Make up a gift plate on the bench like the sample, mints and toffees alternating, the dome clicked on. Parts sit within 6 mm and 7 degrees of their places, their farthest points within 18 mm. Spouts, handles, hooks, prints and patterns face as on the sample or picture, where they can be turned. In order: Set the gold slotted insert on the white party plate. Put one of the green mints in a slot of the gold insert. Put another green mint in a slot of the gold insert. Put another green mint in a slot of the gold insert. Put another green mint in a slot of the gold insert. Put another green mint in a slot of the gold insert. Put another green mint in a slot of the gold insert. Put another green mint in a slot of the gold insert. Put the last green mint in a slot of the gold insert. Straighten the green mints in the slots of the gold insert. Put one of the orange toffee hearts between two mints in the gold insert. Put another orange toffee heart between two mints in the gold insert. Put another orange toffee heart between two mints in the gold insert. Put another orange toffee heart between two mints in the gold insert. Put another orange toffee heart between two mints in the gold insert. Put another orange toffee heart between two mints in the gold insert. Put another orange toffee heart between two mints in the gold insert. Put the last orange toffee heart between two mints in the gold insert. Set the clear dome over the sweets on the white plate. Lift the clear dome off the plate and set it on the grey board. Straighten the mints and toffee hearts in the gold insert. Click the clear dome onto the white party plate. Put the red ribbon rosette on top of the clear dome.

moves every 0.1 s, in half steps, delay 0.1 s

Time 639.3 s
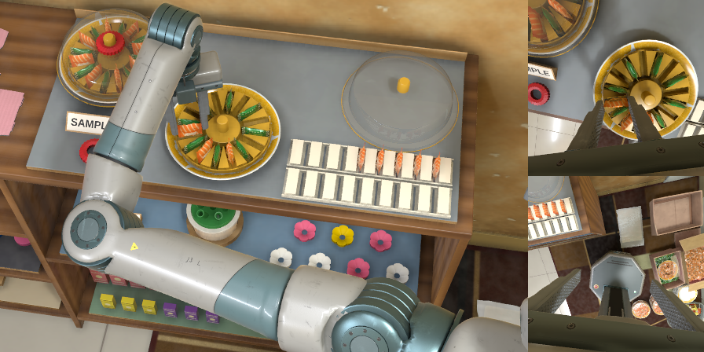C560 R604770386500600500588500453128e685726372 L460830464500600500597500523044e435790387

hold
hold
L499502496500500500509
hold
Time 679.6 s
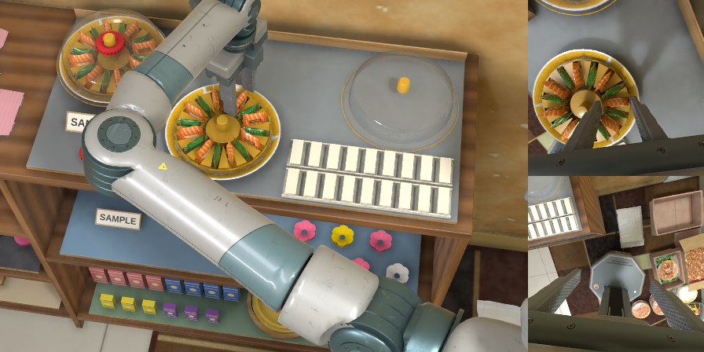C560 R604770386500600500588500453128e685726372 L482830480500600500552500585053e444758404

L539460499500516500497
L580474505500536500500
L621484508500552500497
L653492511500566500497
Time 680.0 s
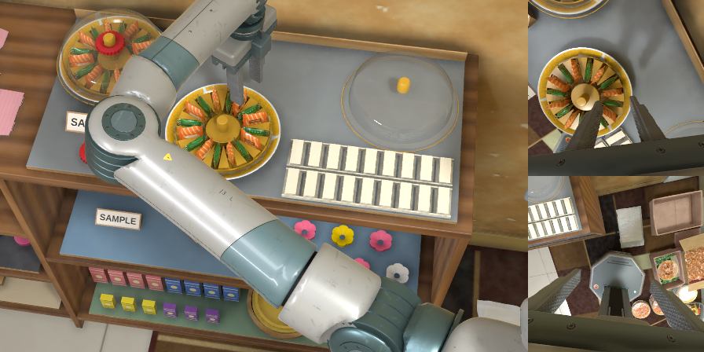C560 R604770386500600500588500453128e685726372 L490823481500600500562500579048e450746408

L667498511500570500497
L672500512499574498497
L674502514501574498497
L674502514501574498497
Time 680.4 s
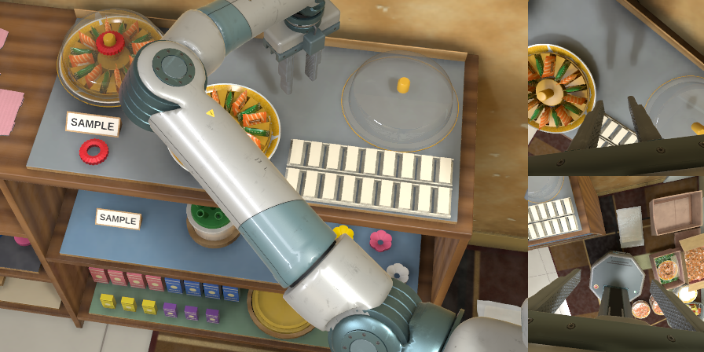C560 R605770386500600500588500453128e685726372 L517822484499600500587501548042e468733421

L672502514501574498497
L670502513499574498497e624484565
L661504511499570498497
L629506510499556498497
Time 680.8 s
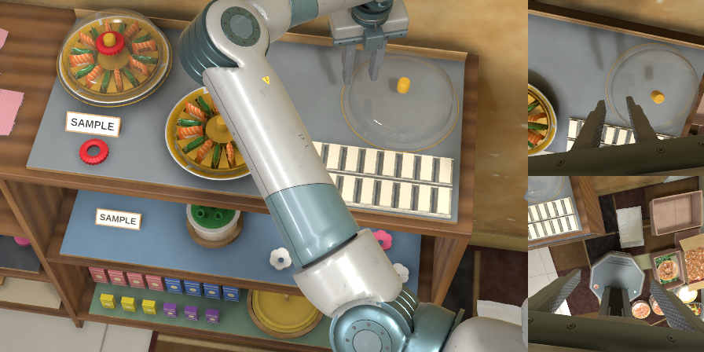C560 R605770386500600500588500453128e685726372 L545822487499600500600501508036e489729433

L591508506501540498500
L551506502501522498500
hold
hold
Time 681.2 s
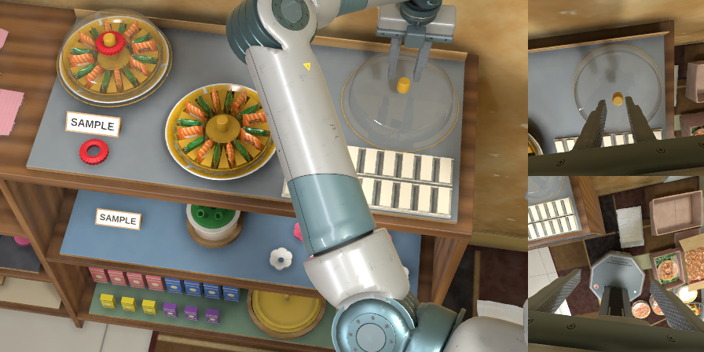C560 R605770386500600500588500453128e685726372 L560824488499600500599501486035e498730436

hold
hold
hold
hold
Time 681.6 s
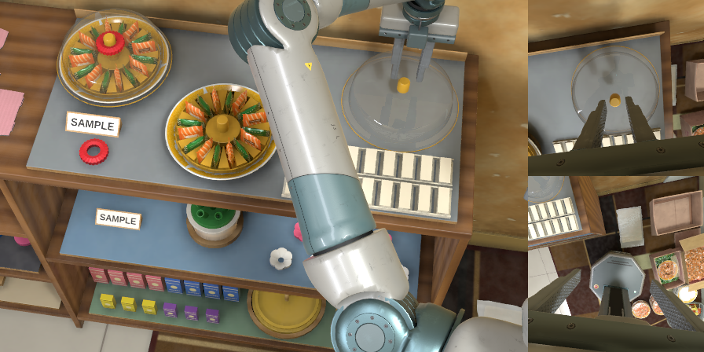C560 R605770386500600500588500453128e685726372 L560824488500600500599500485035e498730437

L497522497
L495544495
L495556495
L497548497
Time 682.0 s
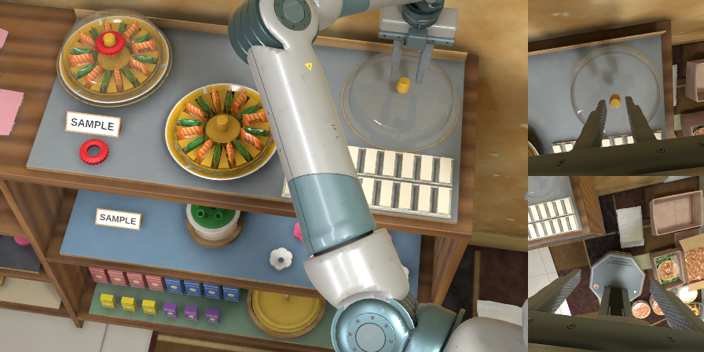C560 R605770386500600500588500453128e685726372 L560828488500600500599500485035e498732437

L499532496
hold
L501506496
L501502498
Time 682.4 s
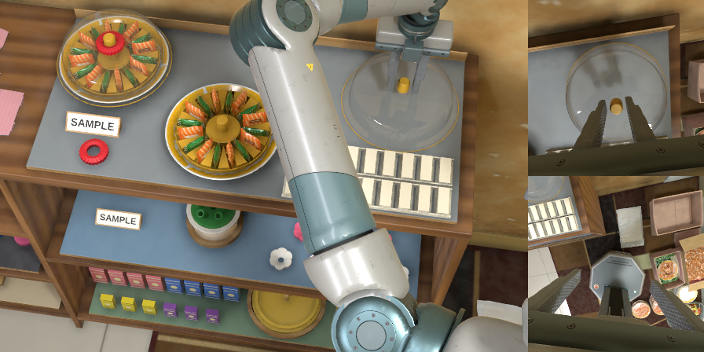C560 R605770386500600500588500453128e685726372 L559833488500600500599500485035e498733438

L501502498500500500495
hold
L501500498500500500495
L501500498500500500495
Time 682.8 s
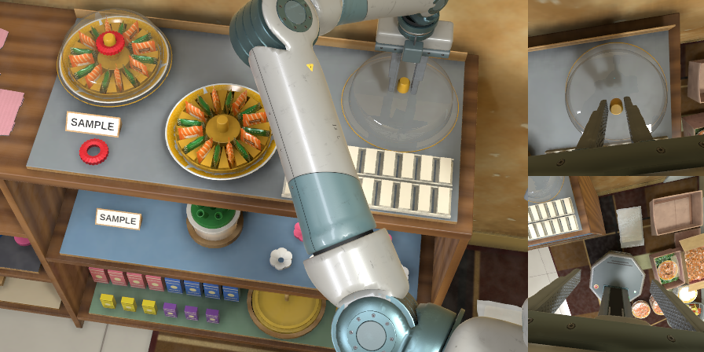C560 R605770386500600500588500453128e685726372 L559833488500600500599500485027e499733438

L499500498500500500495
L499500498500500500495
L499500498500500500495
hold
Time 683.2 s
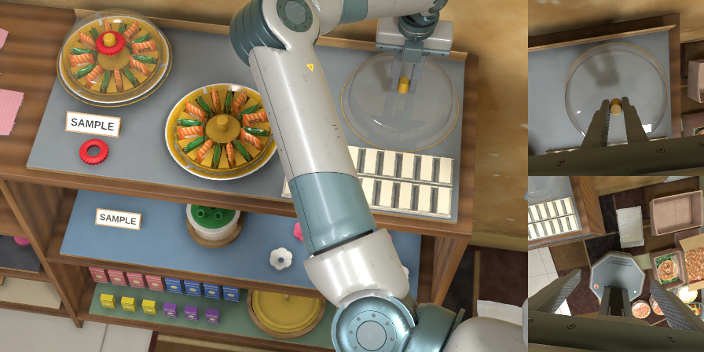C560 R605770386500600500588500453128e685726372 L559833488500600500599500485021e499733438

L501500498500500500495
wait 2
L501490496
L501478496
L501450498
L499430498
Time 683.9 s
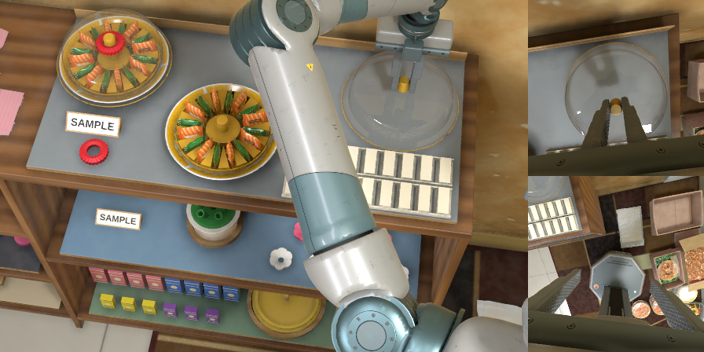C560 R605770386500600500588500453128e685726372 L559831488500600500599500485021e498732438

L499418498
L496422495
L486436494
L465452487
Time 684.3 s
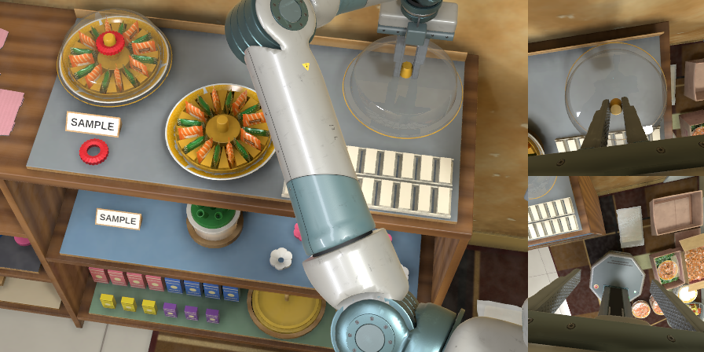C560 R605770386500600500588500453128e685726372 L559820488500600500599500485021e497728435

L426464479
L388472471
L359482465
L347490460e366542438
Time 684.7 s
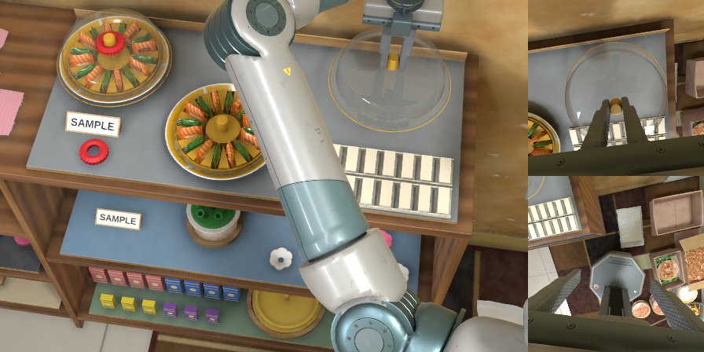C560 R605770386500600500588500453128e685726372 L546812485500600500599500485021e482727427

L345498458
L345500458
L344502461
L343502459
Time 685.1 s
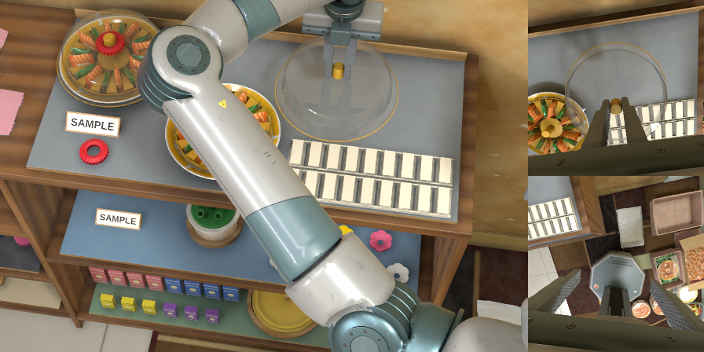C560 R604770386500600500588500453128e685726372 L524811479501600500599499485021e464735418

L341502459
L343502459
L346504460
L354506462
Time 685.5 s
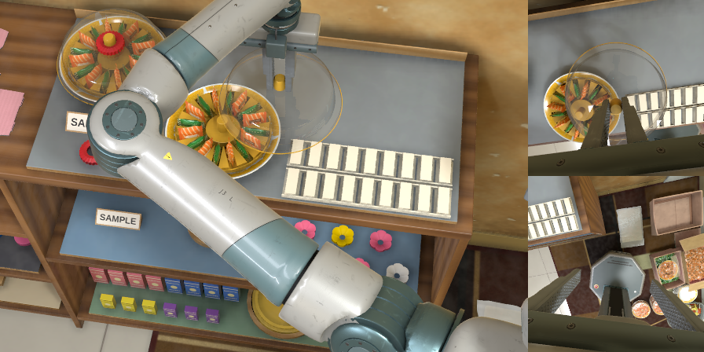C560 R604770386500600500588500453128e685726372 L498811473501600500599499485021e446755405

L383510468e482640474
L416510476e490576478
L451506482e491518484
hold
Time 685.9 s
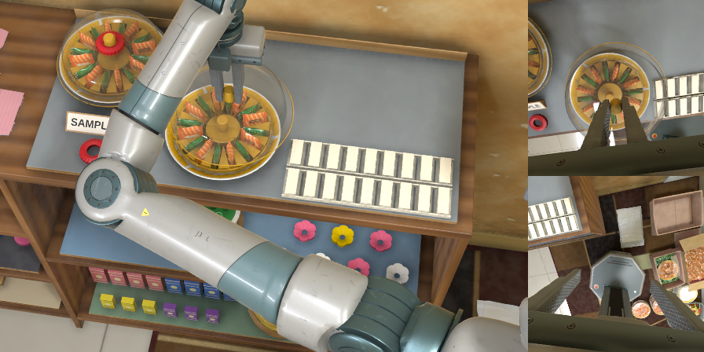C560 R604770386500600500588500453128e685726372 L476813468501600500599499485021e440782398

hold
L498500499
hold
hold
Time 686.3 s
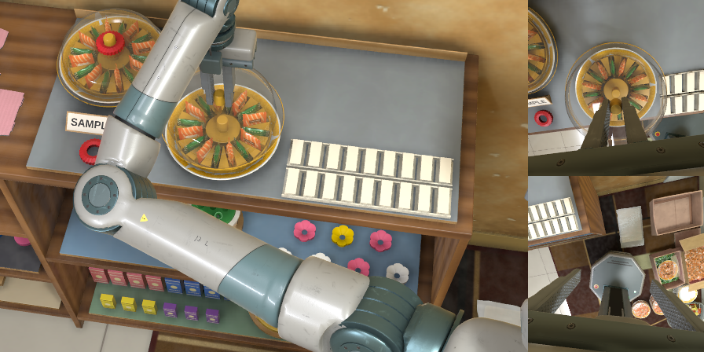C560 R605770386500600500588500453128e685726372 L475813467500600500599500485021e440782398

L501524498
L501544496
L501558496
L501550498502500499500e494512487
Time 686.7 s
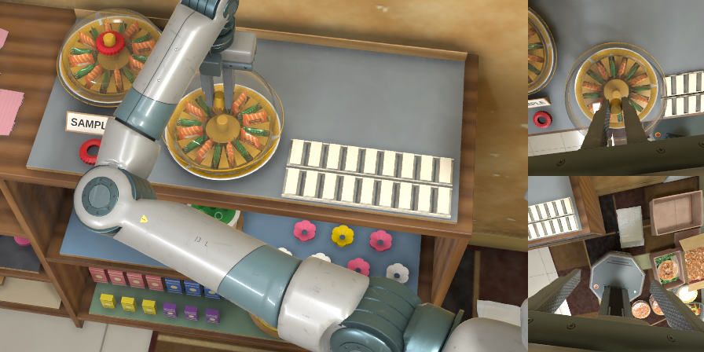C560 R605770386500600500588500453128e685726372 L475817467500600500599500485021e440785397

L501536498
L501522498
hold
hold
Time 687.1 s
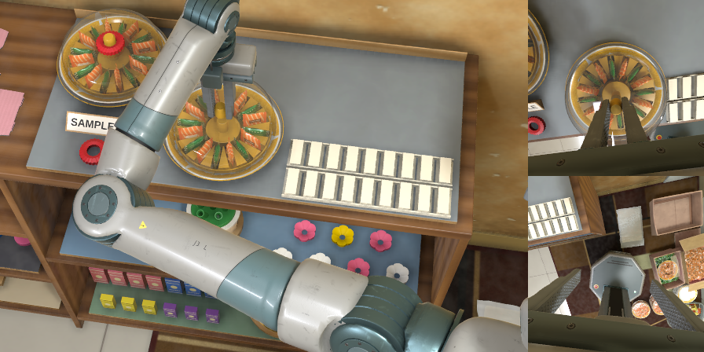C560 R605770386500600500588500453128e685726372 L475823467500600500599500485021e439786395

hold
hold
L501502496
L501504496
L501506496
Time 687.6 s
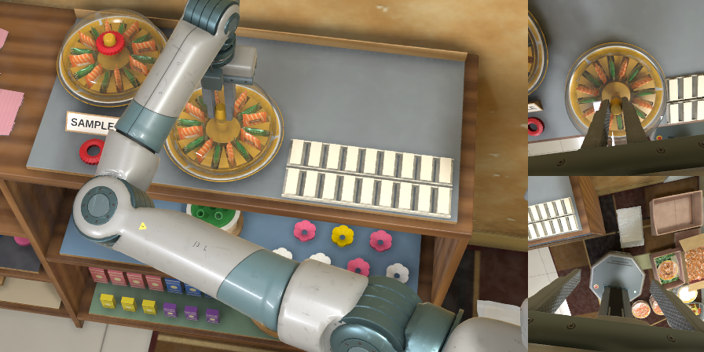C560 R605770386500600500588500453128e685726372 L475824467500600500599500485021e439787395

L499508496
L499508498
L501508498
L501508498
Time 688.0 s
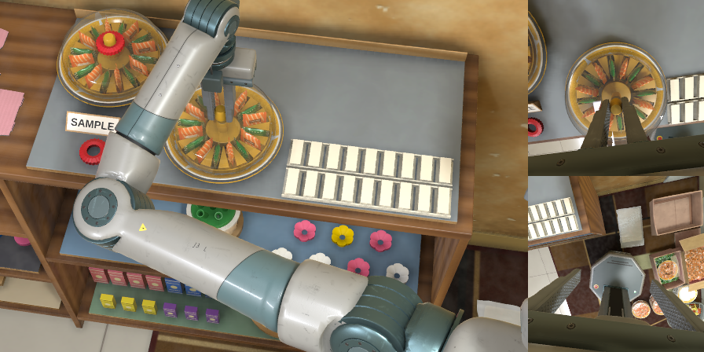C560 R605770386500600500588500453128e685726372 L474825467500600500599500485021e439787395

L501510498
L501512498
L501516498
L501520498
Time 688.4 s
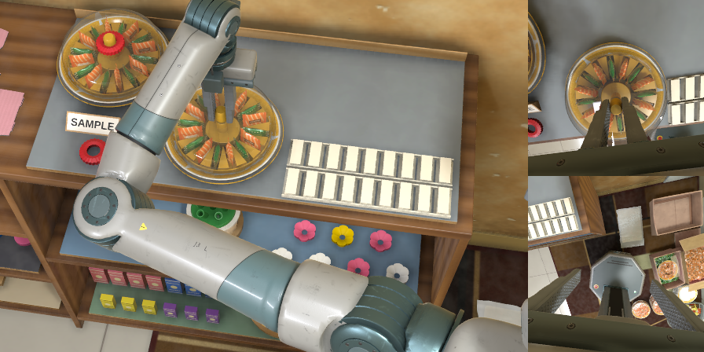C560 R605770386500600500588500453128e685726372 L475826467500600500599500485021e439787395

L501526498
L499530498
L499534496
L499536496
